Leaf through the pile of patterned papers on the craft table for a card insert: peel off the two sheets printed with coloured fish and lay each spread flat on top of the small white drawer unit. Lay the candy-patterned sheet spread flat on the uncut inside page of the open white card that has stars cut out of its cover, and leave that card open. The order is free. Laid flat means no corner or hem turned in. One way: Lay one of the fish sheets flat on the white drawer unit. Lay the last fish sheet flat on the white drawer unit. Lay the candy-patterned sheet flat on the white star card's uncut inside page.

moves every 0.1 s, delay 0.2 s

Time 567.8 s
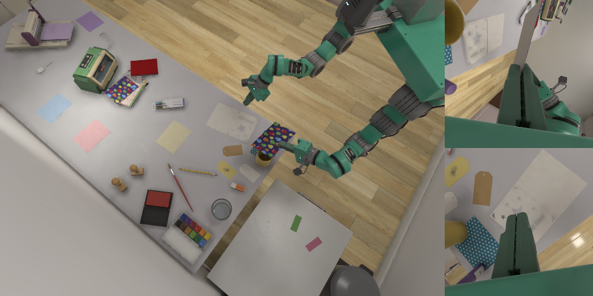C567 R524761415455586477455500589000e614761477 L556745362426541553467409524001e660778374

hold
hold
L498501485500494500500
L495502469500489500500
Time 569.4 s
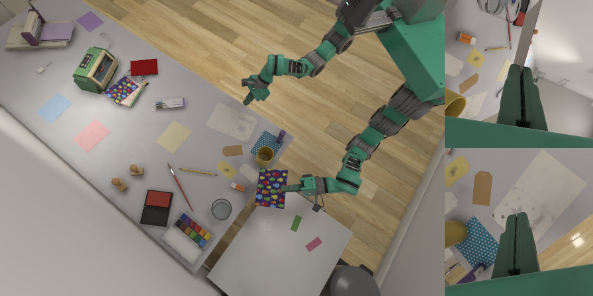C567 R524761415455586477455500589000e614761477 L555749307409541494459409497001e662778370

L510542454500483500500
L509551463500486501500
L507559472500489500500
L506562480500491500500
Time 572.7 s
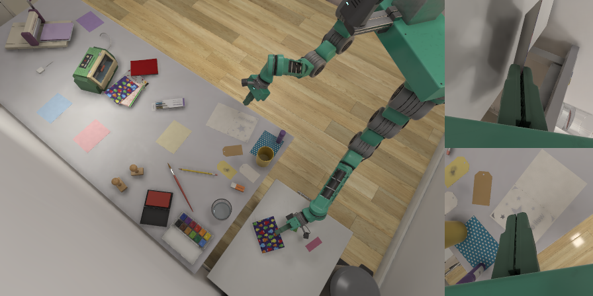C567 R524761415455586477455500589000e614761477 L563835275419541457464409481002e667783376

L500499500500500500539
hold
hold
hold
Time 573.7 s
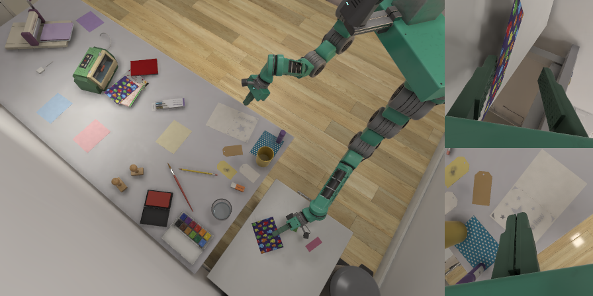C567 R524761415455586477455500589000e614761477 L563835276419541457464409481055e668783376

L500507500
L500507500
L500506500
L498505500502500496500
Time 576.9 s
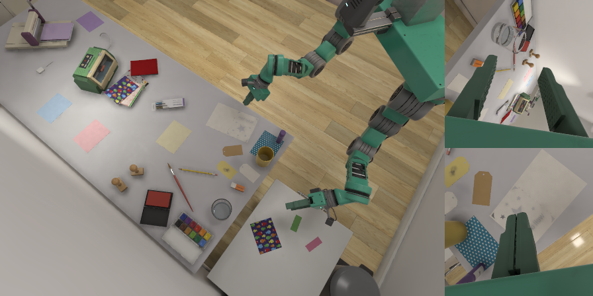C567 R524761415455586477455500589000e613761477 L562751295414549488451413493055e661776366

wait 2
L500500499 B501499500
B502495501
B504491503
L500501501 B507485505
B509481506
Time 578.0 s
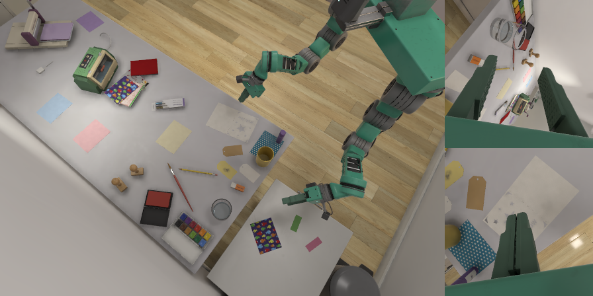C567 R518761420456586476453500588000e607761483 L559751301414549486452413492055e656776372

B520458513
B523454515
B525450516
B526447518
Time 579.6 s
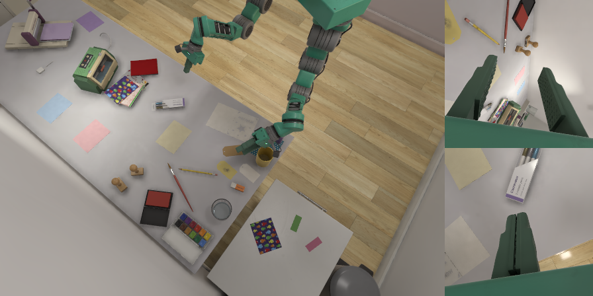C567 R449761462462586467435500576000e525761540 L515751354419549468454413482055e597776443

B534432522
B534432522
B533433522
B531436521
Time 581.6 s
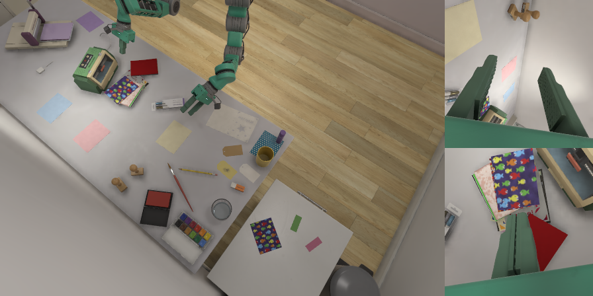C567 R369761489470586460420500560000e422761584 L456751399428548450460412473055e514776506

hold
hold
hold
R497503498 L492499510500504500500
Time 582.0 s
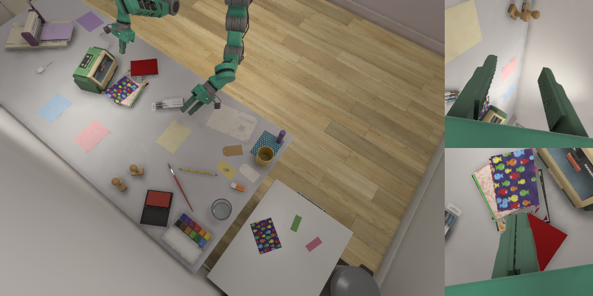C567 R369761489470586460420500560000e421761584 L457751399428548450460412473055e513776506

R495506495499500501500 L484497520500508501500
R493509493 L473496532500513502500
R492511492499500501500 L467496540500517502500
R491513490499500501500 L464495547499520502500
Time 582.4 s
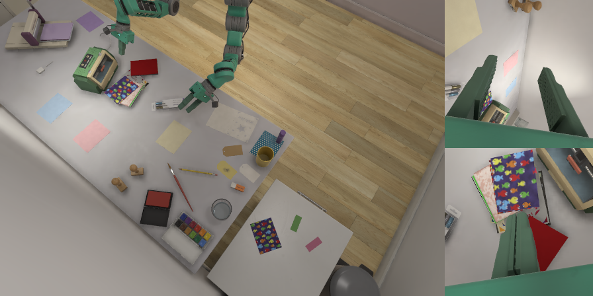C567 R368763488470586459420500560000e421761584 L453750403425548455459412475055e513776507

R489515488498500501500 L463494549499520502500
R488516487498500502500 L465494551500520503500
R486517486498500502500 L467494553500521502500
R486519485498500502500 L471494554500521502500
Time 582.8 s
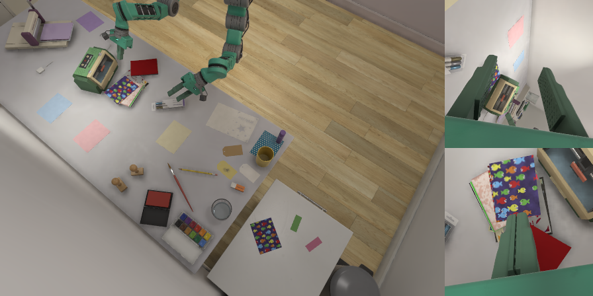C567 R363768483468585457420500560000e420763583 L438748423414545477457411488055e512777511

R486519485497500502500 L472494553500521502500
R486520486 L471499551500521503500
R486520487498501502500 L468506546500521502500
R486520488498501502500 L462517536500520502500
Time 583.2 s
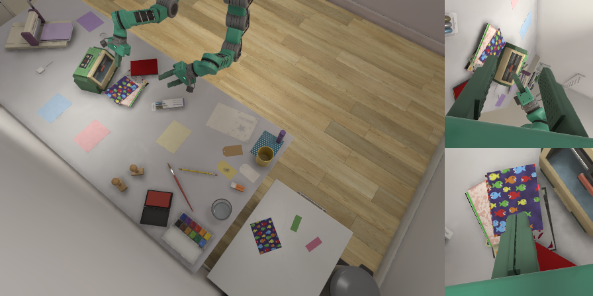C567 R358776478466583455420500560000e419764582 L427747443409542500458409500055e510777513

R487520488497500502500 L456526525500520501500
R488518489 L453536512501518501500
R489517490498500501500 L452540503500516500500
R490515490 L453543496500514500500
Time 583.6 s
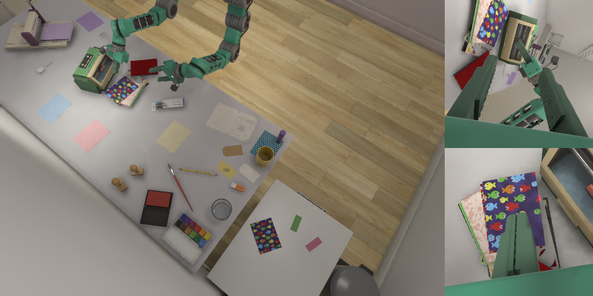C567 R353783473465581453420500560000e418764581 L411755453412541523460409510055e506776511

R492516492499500501500 L453544494500513500500
R492514493499500501500 L455544493500512500500
R493513494499500501500 L457542493500511500500
R493511494499500501500 L462537493500510500500
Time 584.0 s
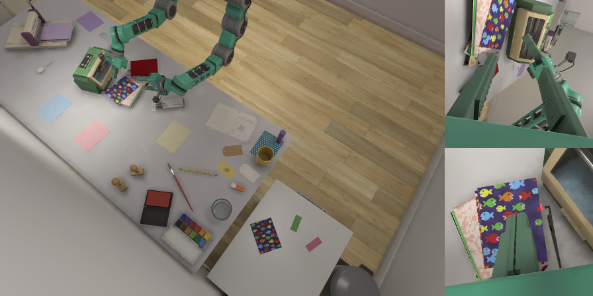C567 R350788470464580453420500560000e417764580 L395770452417541537463409516055e499774504

R494511495 L466533494500509500500
R495509495499500500500 L473526495499507500500
R496508496499500500500 L479521496499505500500
R497506498 L488513497
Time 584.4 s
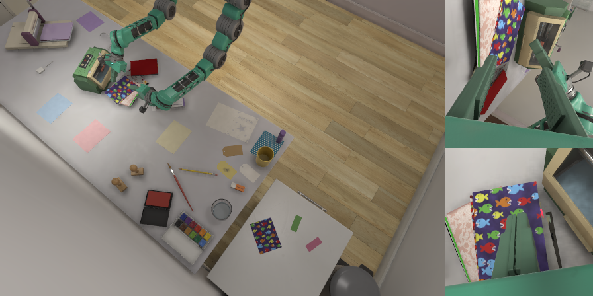C567 R348793468463579452420500560000e416764579 L381783450422540549466408521055e489768494

L495506498500501499500
L500501499
hold
hold
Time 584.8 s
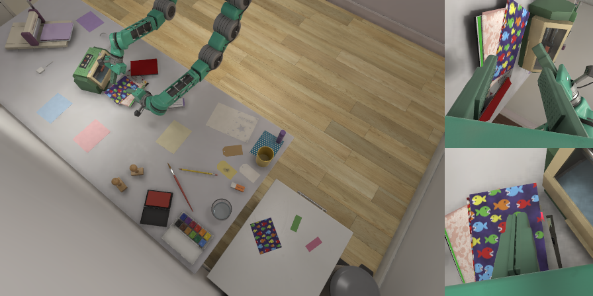C567 R347795467463579451420500560000e415764579 L377787449424541551466409523055e484763490

hold
R500507500 L500509500
R500514501 L499518501
R501520501 L498524503
R501518502 L496521505
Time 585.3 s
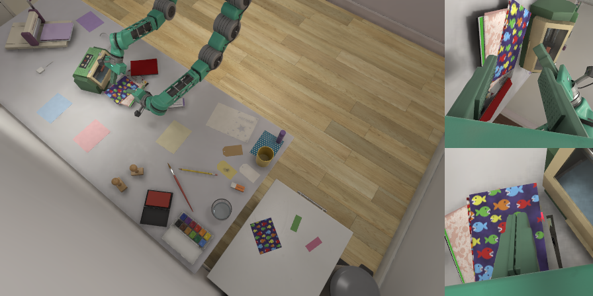C567 R347796467463579451420500560000e415764579 L377789449425541551466409523055e484763490

R500515501 L493514505
R500511500 L492508505
R500508500 L494503504
R500507500 L496501503
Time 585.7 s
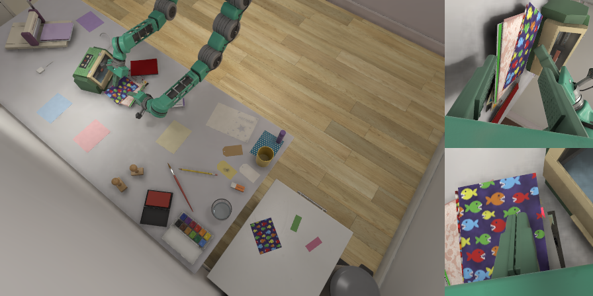C567 R347802467463579451420500560000e416766580 L375796451425541551466409522055e483763490

R500505500
R500504500 L499500501
R502501498
R505501496
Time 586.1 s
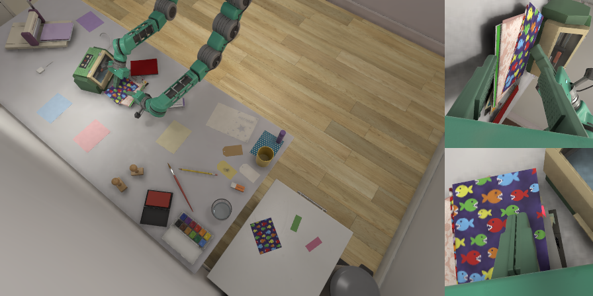C567 R347804467463579451420500560000e416766580 L374797451425541551466409523055e482763491

R510500493
R514499490
R517500487
R517500486
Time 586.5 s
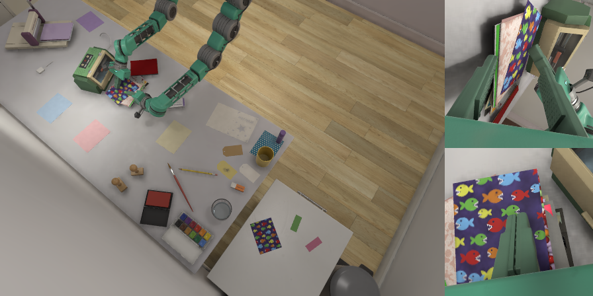C567 R349805466463579451420500560000e417766580 L373797451425541551466409523055e482763491

R515500488
R512500491
L503502499
L504504497
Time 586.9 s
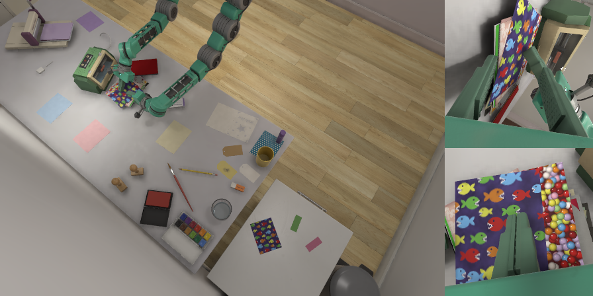C567 R355805461463579451420500560000e418765577 L373797451425541551466409523055e482763491

L503506498
R501500499 L500505500
R504500497
R507500495 L499502501
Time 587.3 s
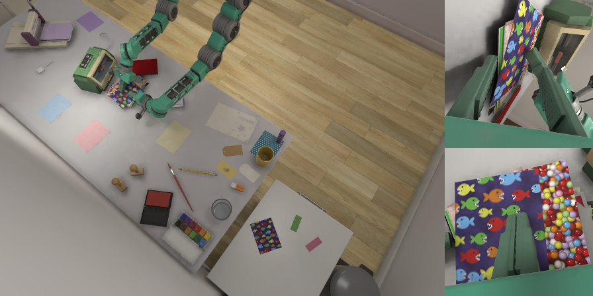C567 R356805460463579451420500560000e419765577 L375798451424541551466409523055e483764490

R510500493
R510500492
R509501493
R507501494
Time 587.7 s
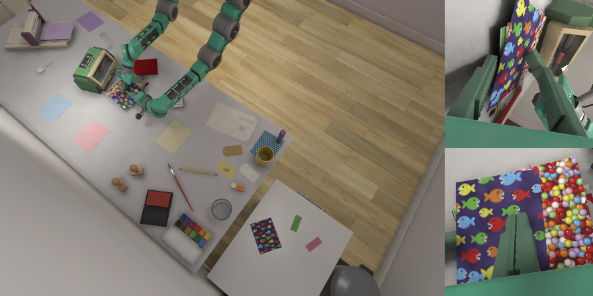C567 R359805458463579451420500560000e420765576 L374799451425541551466409523055e483764490

hold
R502500499
hold
hold
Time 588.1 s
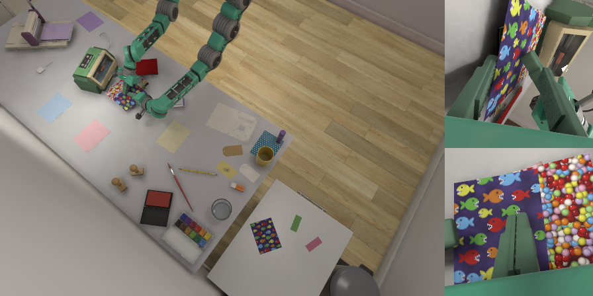C567 R361805456463579451420500560000e420764575 L374799451425541551466409523055e483764490

hold
R500490501 L499499500500500500460
R500480504 L499497501500500500460
R500467508 L499492501500500500460
R502462514501500499500 L500488501
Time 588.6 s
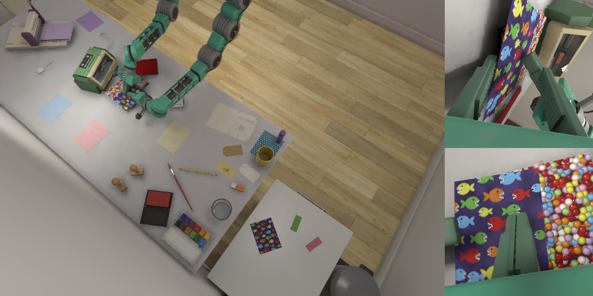C567 R362803457463579451420500560000e420764575 L374799451425541551466409523055e483763490

R505457522502500498500 L499487501500500500460
R508458528503500498500 L498488501500500501460
R510460534504500497500 L497492502500500500466
R511461536504500497500 L497496503500500500500
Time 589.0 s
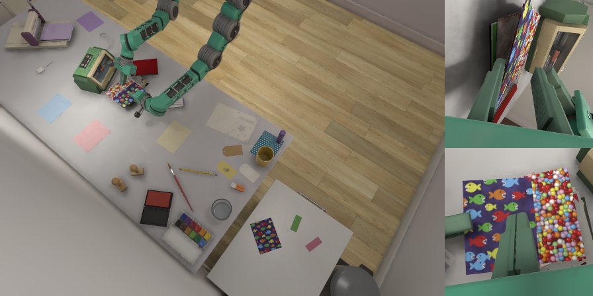C567 R363789463464580452420500560000e420764577 L374795451424541551466409523030e483764491

R511463537505500497500 L496499503
R510464535504500497500 L496499502
R510467532504500497500 L496499502
R509470529504500497500
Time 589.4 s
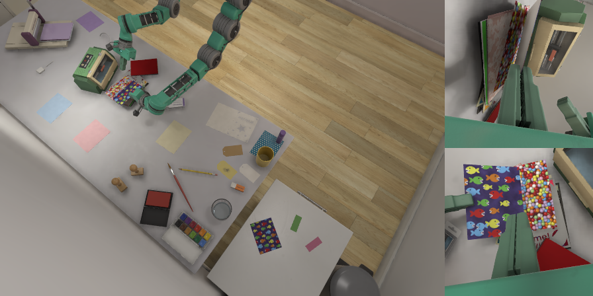C567 R366774476467583456420500560000e422764581 L372793452424541551466409523001e482763491

R508475525
R506480520503500498500 L500499500
R504488513 L500495500
L500490500
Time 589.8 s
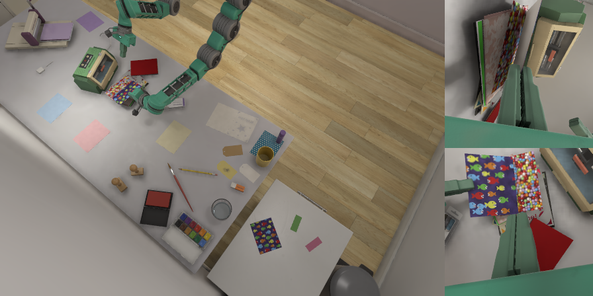C567 R370762488469586459420500560000e422761584 L372793453424541551466409523001e482763491

L501482499
L503475499
L512466499500498500500
L522459499500495500500
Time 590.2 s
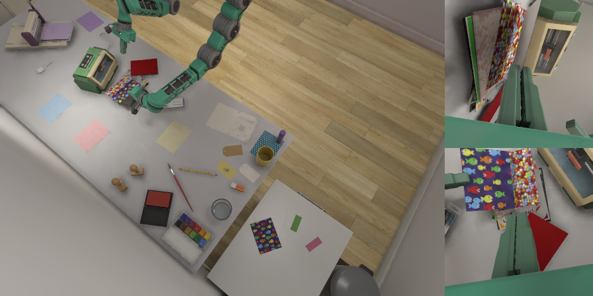C567 R370761489470587460420500560000e422761584 L372788453424541551466409523001e482763491

Re500499500 L535458500500492500500e526522517
L544460502501490500500
L549463504501488500500
L551463504501487500500
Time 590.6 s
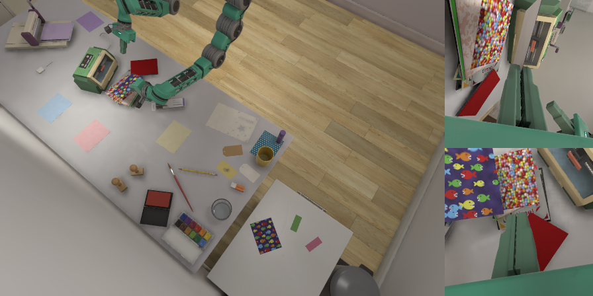C567 R370761489470587460420500560000e422761584 L381773452421541545464409521001e487767495

L552464504500487500500
L552465503500488500500
L551466503500488500500
L548467502501488500500
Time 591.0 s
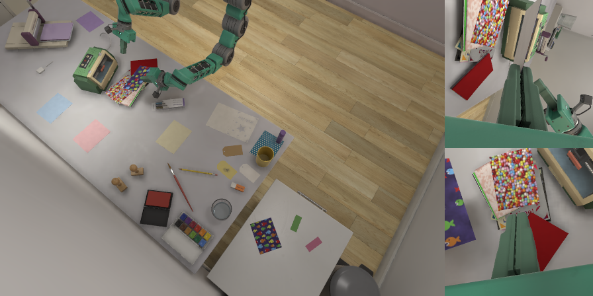C567 R370761489470587460420500560000e422760584 L403758454414541529461409513001e502775507

L544470502501489500500
L537475502500491500500
L523485502500495500500
hold
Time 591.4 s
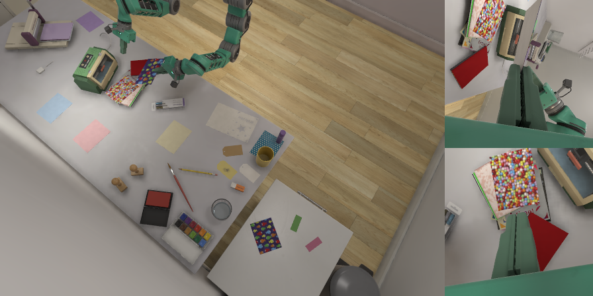C567 R370761489470587460420500560000e422760584 L418748455410541517460409508001e508777513

hold
L499500499
hold
R500500500 B499501500
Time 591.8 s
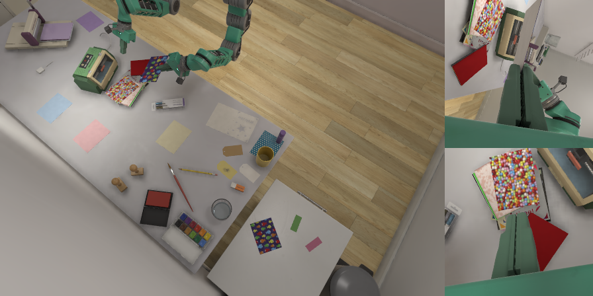C567 R370761489470587460420500560000e422761584 L422745456410541515460409507001e510777515

B498504499
B496509497
B494514495
B492519494
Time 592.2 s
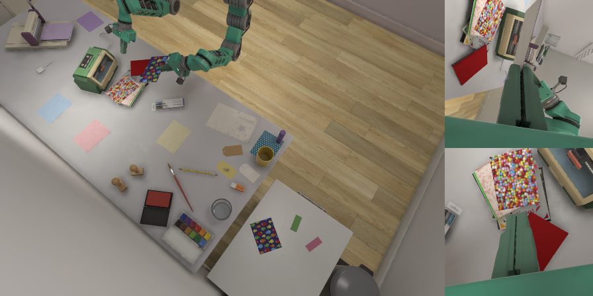C567 R371761489470587460420500560000e424761584 L423745455410541515460409507001e511777514

B489523493
L501500500 B487528491
B485533489
B484537488
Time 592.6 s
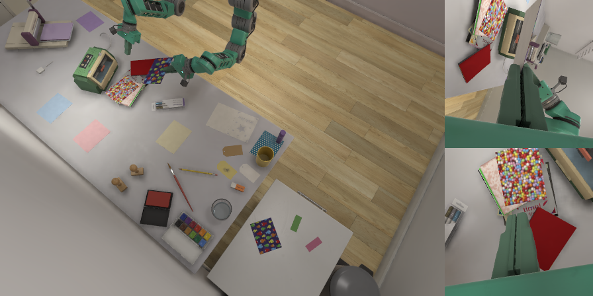C567 R377761487469587461421500562000e430760582 L428745453410541517460409508001e516777511

B482540487
B480544485
B479548484
B477552483
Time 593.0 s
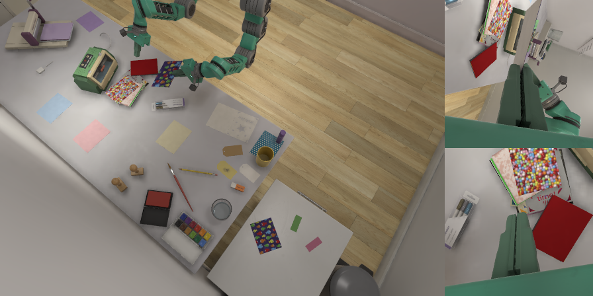C567 R390761484468587462424500564000e445760577 L440745448411541520460409509001e529777503

B476555482
B474558481
B473561480
B472564479
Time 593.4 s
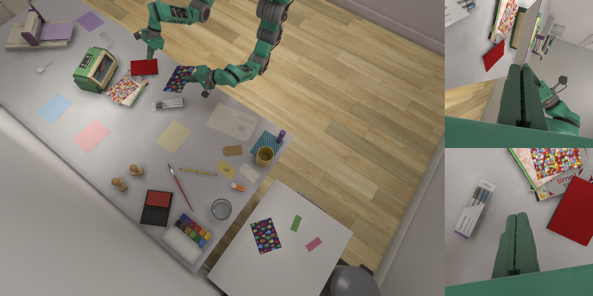C567 R409761478466587464427500569000e472761567 L457745439412541525461409511001e551777488

B471566478
B470568478
B470569478
B470570477
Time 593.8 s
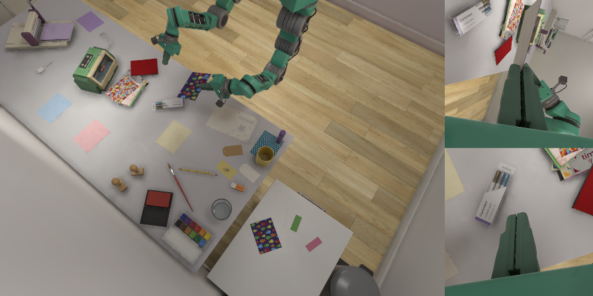C567 R428761471464587466431500573000e491761558 L473745429414541530461409513001e567777475

B469572476
B469571476
B468572476
B468572477
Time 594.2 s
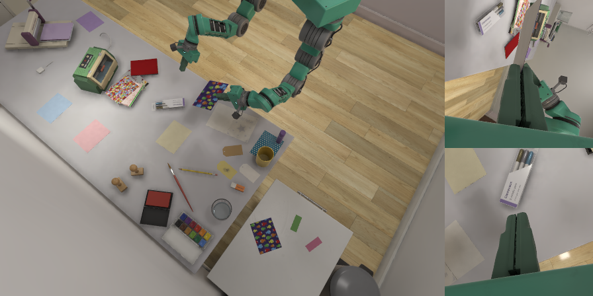C567 R450761461461587468436500577000e519761544 L493745416416541535462409516001e589777456

B468573477
B469571477
B469571476
B470568477
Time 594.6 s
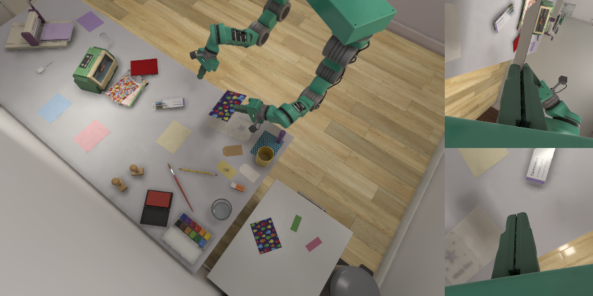C567 R475761448459587471442500582000e553761523 L514745400419541542464409519001e615777430

B471567478
B471566479
B472563480
B473561480
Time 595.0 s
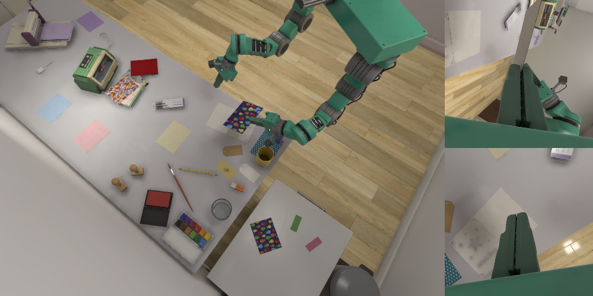C567 R492761437458587474447500585000e571761510 L528745387421541546465409521001e629777414

B475557481
B476555482
B478550483
B479547484
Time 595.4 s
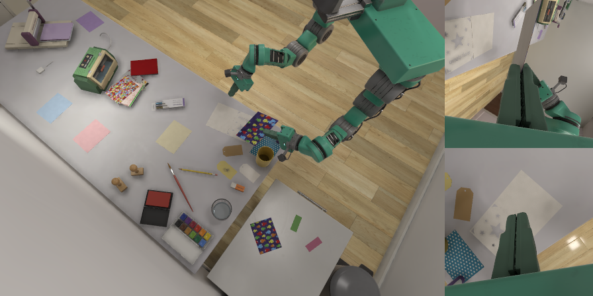C567 R509761425456587476452500588000e593761493 L542745373424541550466409523001e645777394

B481543486
B482540487
B484536488
B486532489
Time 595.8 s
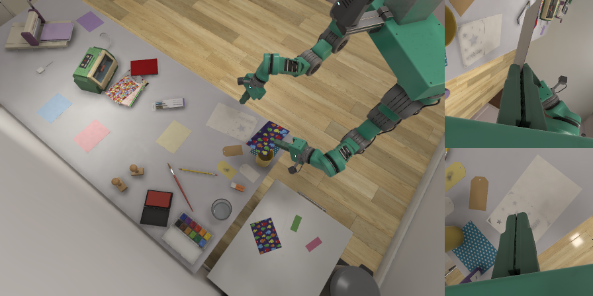C567 R521761415455587478456500590000e609761479 L553745362426541554467409524001e656777377

B488526492
B490522493
B492517494
B494513496
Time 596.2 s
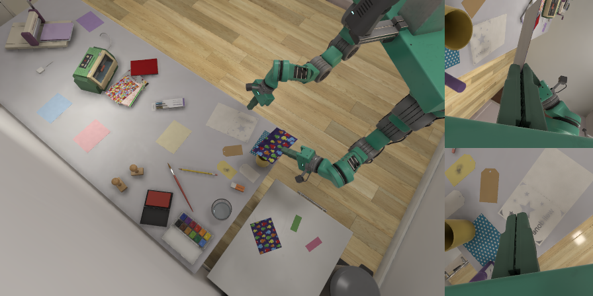C567 R530761408454587479458500591000e621761467 L559745354428541556468409525001e665777364

B496508498
hold
hold
hold
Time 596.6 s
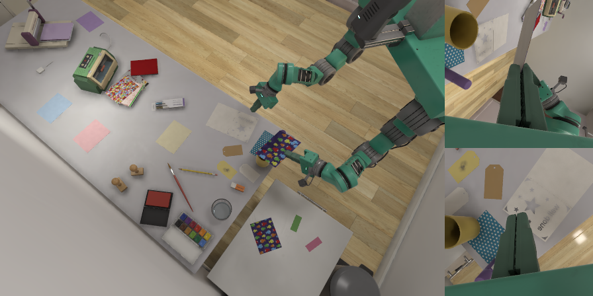C567 R532761406454587480459500591000e624761464 L562745351428541557468409525001e667777361

hold
hold
L501501481500495500500
L502502461500489500500
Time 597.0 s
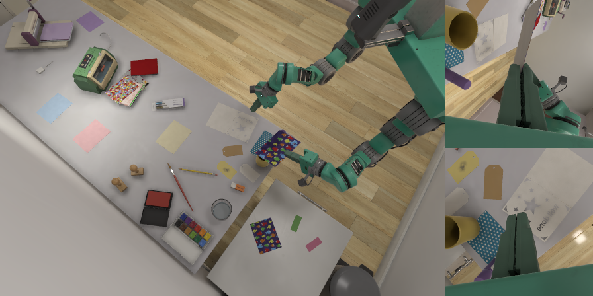C567 R532761406454587480459500591000e624760464 L561745352428541557468409525001e667777361

L504503441500483500500
L505504434500481500500
L506505432500480500500
L507505431500480500500
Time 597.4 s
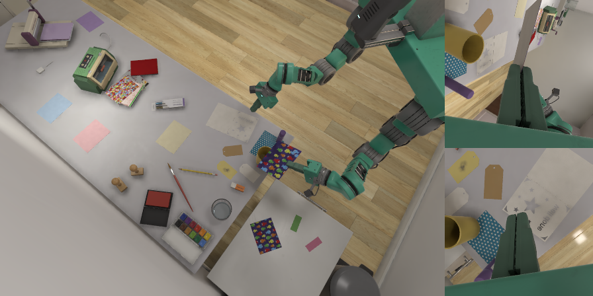C567 R532761406454587480459500591000e624760464 L562746337421541546465409520001e667777360

L510504431499480500500
L512504431499480500500
L515504431500479500500
L518504433500480500500
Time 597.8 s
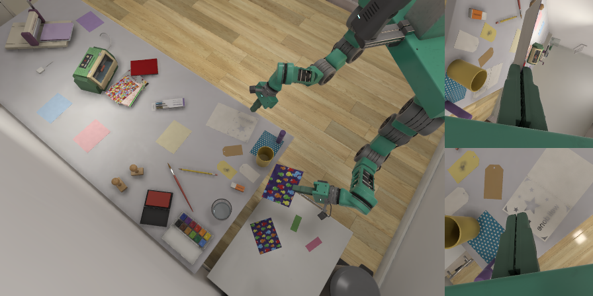C567 R532761406454587480459500591000e624761464 L566747311412541525461409511001e669776357

L521504433500480500500
L524505434500480500500
L526508436500480500500
L528513439500481500500
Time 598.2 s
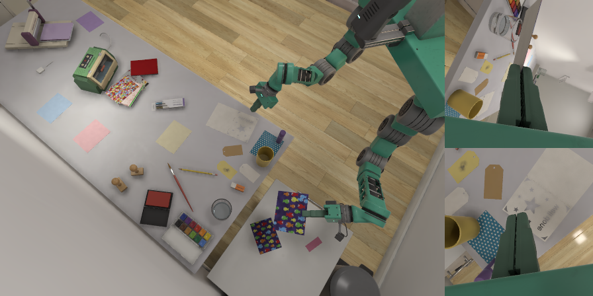C567 R532761406454587480459500591000e624761464 L573749286409541502459409501001e670776353

L528523443500482500500
L526532447500483500500
L523544455500486500500
L520550463500489500500
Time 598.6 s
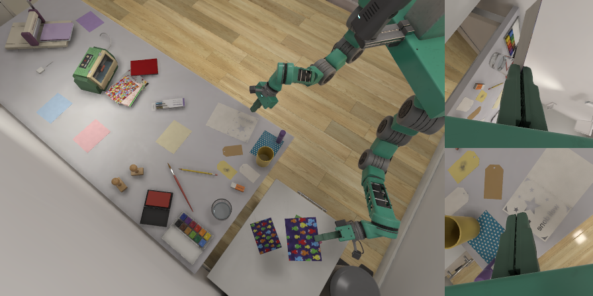C567 R532761406454587480459500591000e624761464 L583754264411541481460409491001e672776351

L517557471500491499500
L514559477500493500500
L511561481500494500500
L510563484500495500500
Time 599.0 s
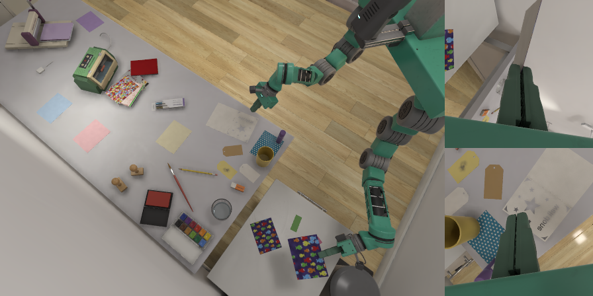C567 R532761406454587480459500591000e624760464 L591776249414541468462409486001e675779354

L510562485500496500500
L510562486500496500500
L511561485500496500500
L510561485500496499500
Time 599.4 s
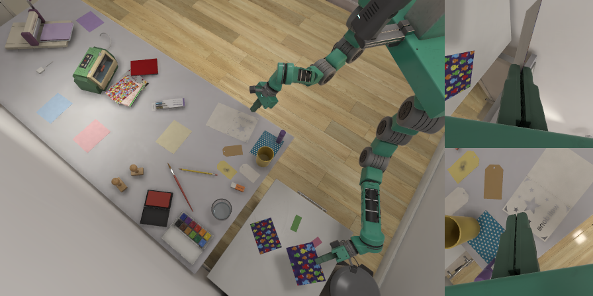C567 R532761406454587480459500591000e624760464 L595797244416541464463409484001e676781356

L510558486500496499500
L509553487500496500500
L508546489500497500500
L507540491500497500500
